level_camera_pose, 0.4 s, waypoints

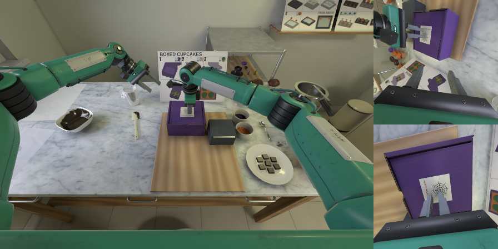R 15 512 556, -1 100 4, 1 -4 100, 14. L -165 422 633, 65 76 4, -76 65 5, 59. Base. Head 0 48. Camera 633, 0 75 67, 100 0 0
R504628389499600504501496600014 L459606408565576504424565505059 B500500500 E500500

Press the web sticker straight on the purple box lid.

R504630389500600504501496600014
